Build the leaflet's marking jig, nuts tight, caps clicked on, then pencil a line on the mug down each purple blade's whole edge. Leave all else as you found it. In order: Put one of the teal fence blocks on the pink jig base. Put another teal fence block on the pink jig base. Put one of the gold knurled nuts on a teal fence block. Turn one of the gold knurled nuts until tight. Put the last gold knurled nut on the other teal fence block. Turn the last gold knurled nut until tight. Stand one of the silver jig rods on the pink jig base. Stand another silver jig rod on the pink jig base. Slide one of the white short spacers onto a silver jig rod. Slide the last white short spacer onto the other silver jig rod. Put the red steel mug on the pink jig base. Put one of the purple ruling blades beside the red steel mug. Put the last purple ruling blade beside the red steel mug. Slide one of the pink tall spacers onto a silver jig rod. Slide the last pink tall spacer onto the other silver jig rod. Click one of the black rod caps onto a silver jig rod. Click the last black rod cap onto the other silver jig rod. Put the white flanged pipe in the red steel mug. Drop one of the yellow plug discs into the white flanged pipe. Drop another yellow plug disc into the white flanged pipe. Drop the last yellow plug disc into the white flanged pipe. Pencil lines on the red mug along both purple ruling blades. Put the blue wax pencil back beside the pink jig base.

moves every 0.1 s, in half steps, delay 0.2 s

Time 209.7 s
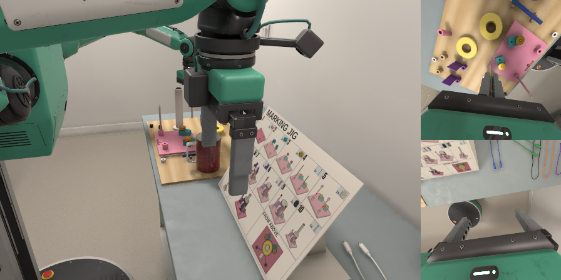C526 R504552334499600500527500404110e422510292 L479607541500600501418500443007e405528591

L438510404
L445508415e536492479
L452506428
L464510448
L475514465
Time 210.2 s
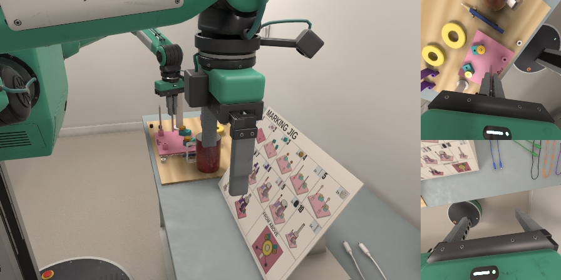C526 R504552334499600500527500404110e422510292 L463610515500600500418500443007e413526587

L487516482
L495516496
L497510501
hold
hold
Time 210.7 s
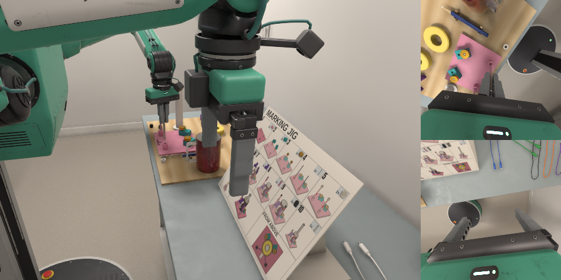C526 R504552334499600500527500404110e422510292 L459614508499600500418499442007e416528585

L497510501
L497522501
L499528502
L499528502
L497528501e510508495
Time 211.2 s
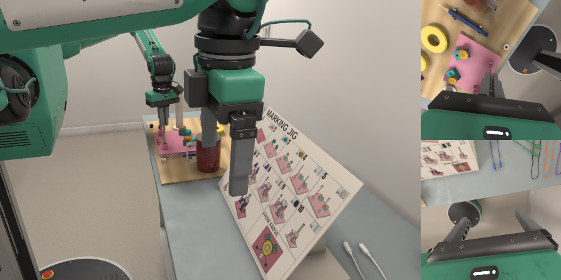C526 R504552334499600500527500404110e422510292 L458617508499600500418499443007e418530585

L497524503
L497512501
hold
hold
L497502501500500500513
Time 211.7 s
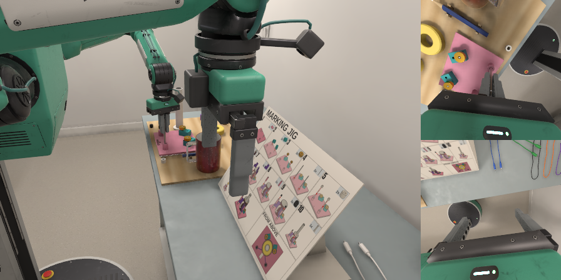C526 R504552334499600500527500404110e422510292 L459623508499600500418500443007e419532584

hold
hold
hold
L497486501
L497464501
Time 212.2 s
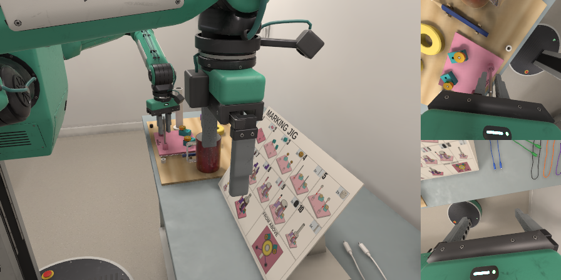C526 R504552334499600500527500404110e422510292 L459623508499600500418500443020e419532584

L496444500
L496428500
L497428501500498500512
L497438501502494501500e491468495
L498460495507480505500e510466485
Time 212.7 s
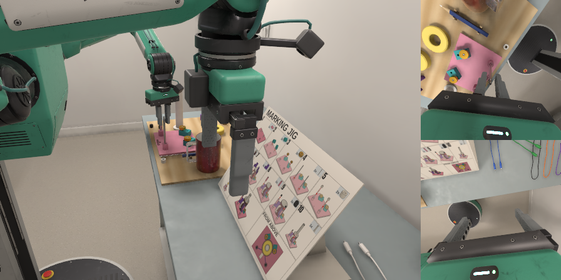C526 R504552334499600500527500404110e422510292 L458610508500600500418500442020e415525586

L499484485511460511500e539474465
L500498478514448514500e552482458
L500502478513448516500e549490461
L496502481510454514500e537494469
L495500485506460513500e526496476
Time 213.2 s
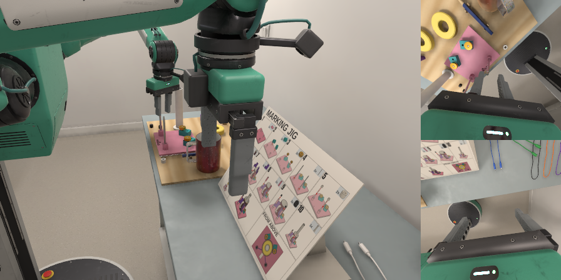C526 R504552334499600500527500404110e423510292 L459603505490599508441501420032e424519577

L495498485504464512500
L496500483504462512500
L496504481505458515500
L496510477504454519500
L496522471500444522500e525522486
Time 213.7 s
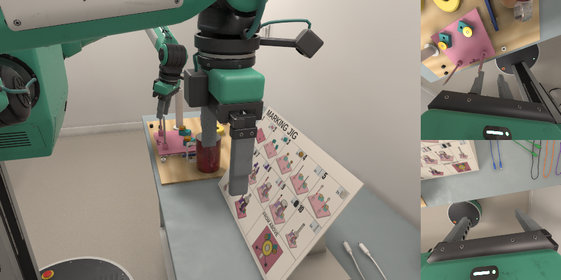C526 R504551334499600500527500404110e422510292 L458604500474596507476501403032e430519572

L496538464497430525500e522536491
L499550463495430524500e518548498
L501558470493446519500e515552499
L498566482493466512500
L498572493
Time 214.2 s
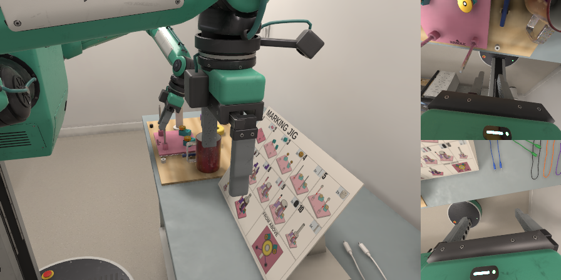C526 R504552334499600500527500404110e422510292 L458614491456588486533501406032e436529570

L498570499500496500500
L498560499
L497544501e512524490
L497528501e506512496
L497514501e503508497
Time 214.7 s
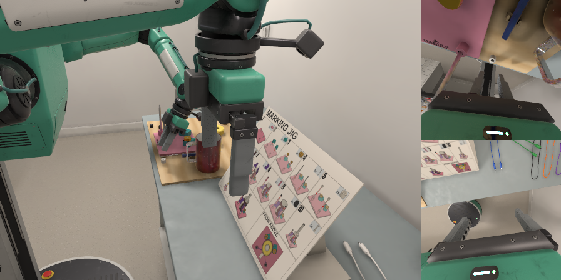C526 R504552334499600500527500404110e422510292 L458632489454586479543501410032e439540569

Le500504500
L499498502
hold
hold
hold
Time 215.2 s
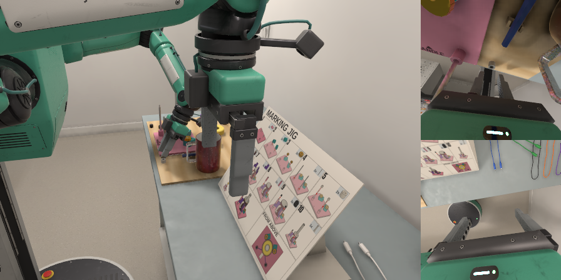C526 R504552334499600500527500404110e422510292 L458635489454586479543501410032e439541568

L497512501
L497526501
L499530504498500499500
L499528504
L497520503
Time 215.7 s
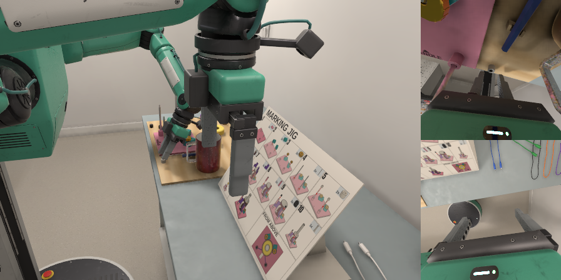C526 R504552334499600500527500404110e422510292 L458639489454586479543500410032e440544568

L497512501
hold
hold
L497498501500500500477
hold
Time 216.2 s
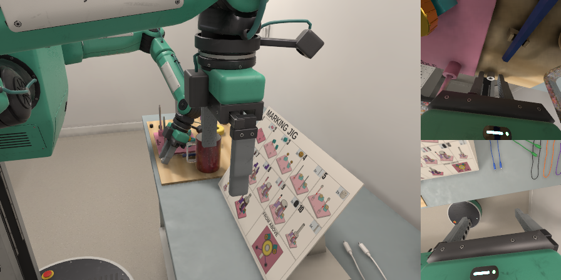C526 R504552334499600500527500404110e422510292 L459642489454586479543500410032e440546568

hold
hold
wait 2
L497474501
L497446501e494464504
L497418501e488446508
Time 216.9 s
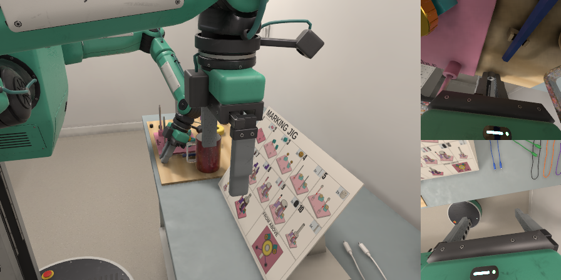C526 R504552334499600500527500404110e422510292 L459640489454586479543500410016e440545568

L497398501e483442511
L496396505500502500500
L494406515499504502500
L497416537499510502500
L497424554500514500500e466464521
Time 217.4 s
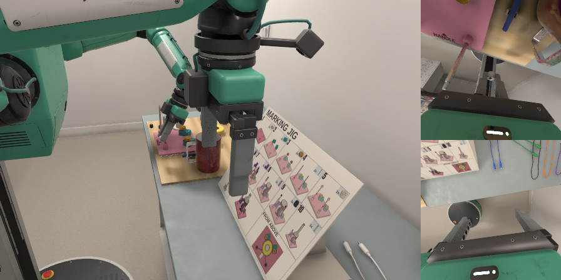C526 R504552334499600500527501404110e422510292 L458615491454587479542500409016e434530572

L497438559500514500500e466468521
L497454552500514500500e472480517
L497472542502512501500e483490511
L496486533502508501500e488496508
L496494526500506500500
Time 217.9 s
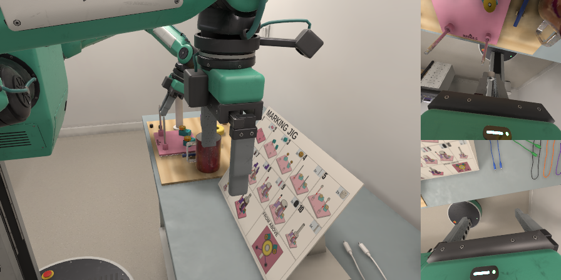C526 R504552334499600500527500404110e422510292 L458601504452587485530500405016e425523578

L496498522500506500500
L497506514
L498514506
hold
L498502499
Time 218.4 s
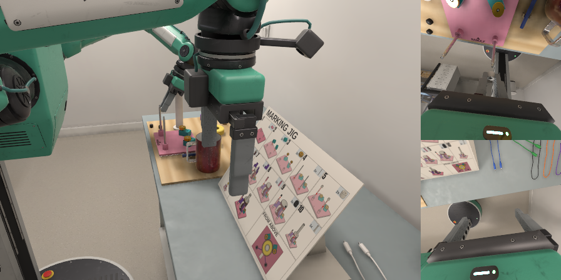C526 R504552334499600500527500404110e422510292 L458602509451586487526500403016e423524579

hold
hold
L497516501
L497532501497500501500
L497546501
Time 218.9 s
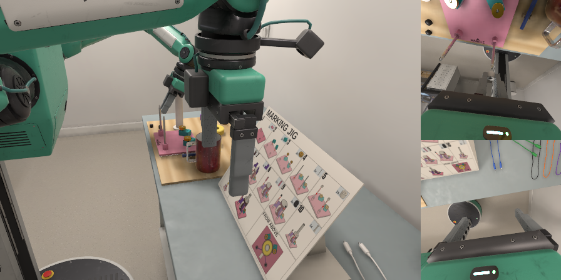C526 R504552334499600500527500404110e422510292 L458603508451586487526501403016e424525579

L499554502e515524495
L497570501501500498500e518528492
L497584501e521538491
L497582501
L499568502
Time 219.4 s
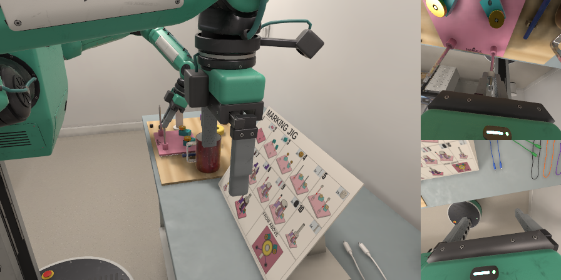C526 R504552334499600500527501404110e422510292 L458621508451586487526500403016e428533578

L497548501
L496530500
L497514501
hold
hold
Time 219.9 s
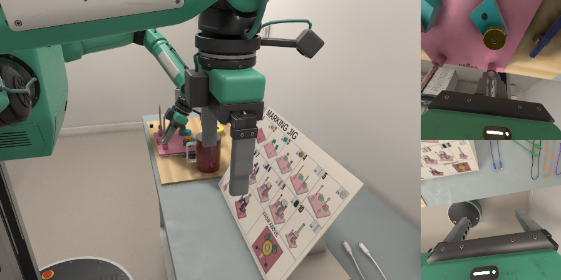C526 R504552334499600500527500404110e422510292 L458633508451586487526500403016e431540577

hold
L497500501500500500514
hold
hold
hold
L497486501
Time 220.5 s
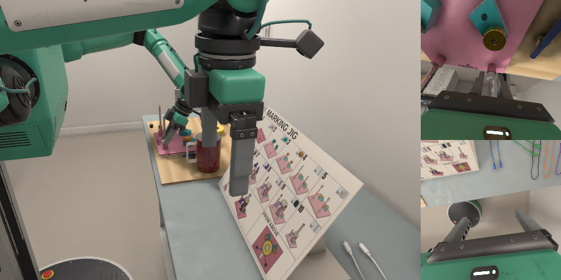C526 R504552334499600500527500404110e422510292 L458633508451586487526500403030e431540577

L497464501
L497436501e490468505
L497414501e485454505
L497408501e483452504
L496416500e483460504
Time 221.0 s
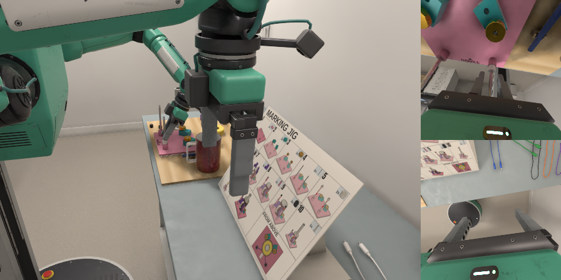C526 R504552334499600500527500404110e422510292 L458623508451586487526500403030e428533578

L502434505e485470505
L513456511500502496500e491478501
L521474517501504492500
L523488519503504493500
L529500524504504491500
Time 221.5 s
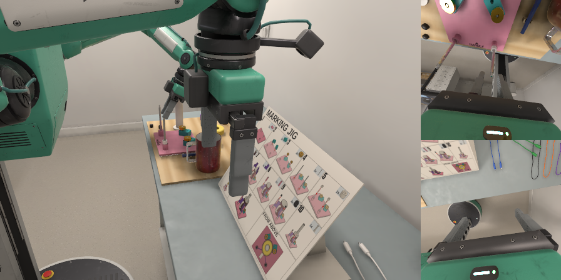C526 R504552334499600500527500404110e422510292 L460605510453588487525499403030e424525579

L539512532504508484500
L554520548504510478500
L573526566505514470500e496506505
L586530577505516463500e493506508
L590532585506516462500e489514513
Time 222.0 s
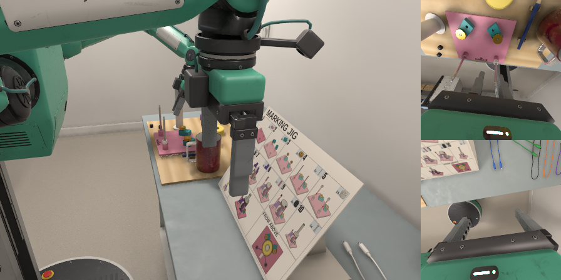C526 R504552334499600500527501404110e422510292 L472608519466594493518500402030e423526580

L586534590504516461500e485522516
L583532591504518461500e480526520
L580530594503518458500e474530524
L578530598501516458500e471536525
L573532600498516459500e472538524
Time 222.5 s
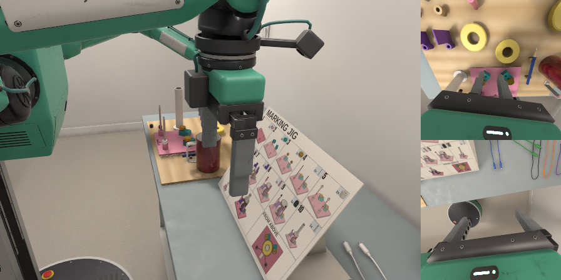C526 R504552334499600500527501404110e422510292 L497617543500600500501500400030e418531585

L569530601498518461500
L562528601498518461500
L557530603496516460500
L549528598494514464500
L540524586495512468500
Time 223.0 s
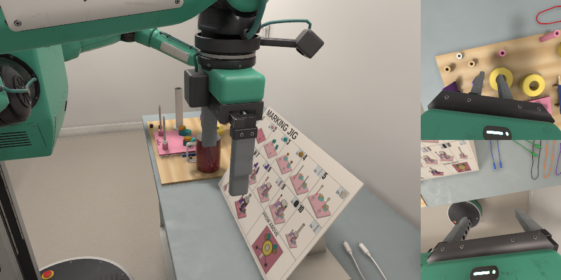C526 R504552334499600500527500404110e422510292 L516626570535593495485500401030e410544591

L531520570495510474500
L523516552495508479500e501538498
L515516534497504486500e504526495
L505516515e504520495
L499512502501500498500
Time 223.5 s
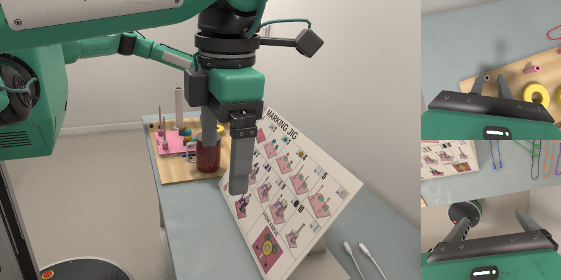C526 R504551335499600500527500404110e422510292 L526632589555582485475500403030e408555592

hold
L498500499
hold
hold
L496512494
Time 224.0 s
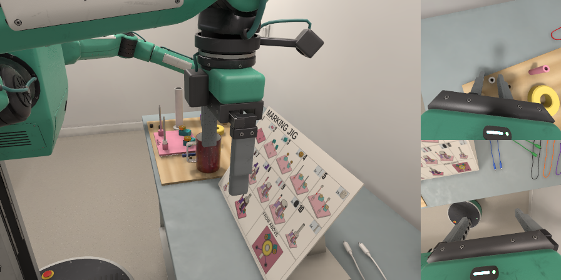C526 R504551335499600500527500404110e422510292 L526635590556581485475500403030e408557592

L493524491500502500500
L492530493
L495526496
L497520497
L498510499
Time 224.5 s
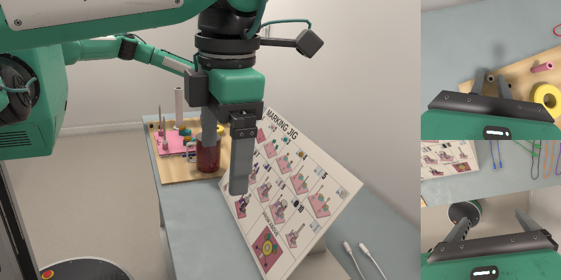C526 R504551335499600500527500404110e422510292 L525640588556581485474500404030e408560591

L497504501
hold
hold
L498498499500500500479
hold
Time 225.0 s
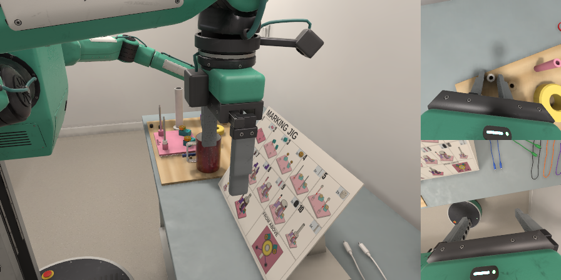C526 R504551335499600500527500404110e422510292 L525643588556581485474500404030e408561591

hold
hold
L498498499501500498492
hold
hold
hold
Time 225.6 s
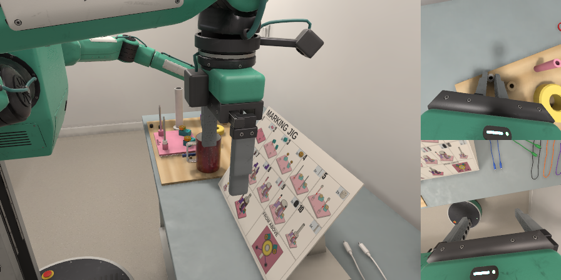C526 R504551335499600500527500404110e422510292 L526643588557581485474501404017e408561591

L496474500
L494448498
L488436493500502500500e488462510
L476436484500504500500
L452436469500506500500
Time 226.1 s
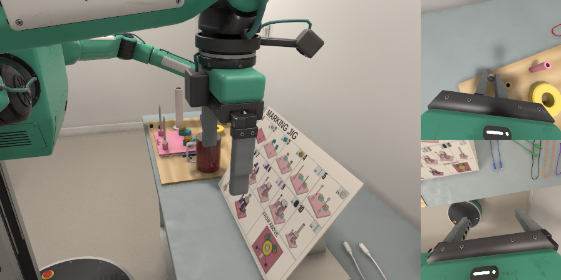C526 R504551335499600500527500404110e422510292 L524634587557581485473501404017e406556593

L428436453499508502500
L416434445499512502500
L412434439498514499500e422468520
L410436438498512499500
L408436438499512502500
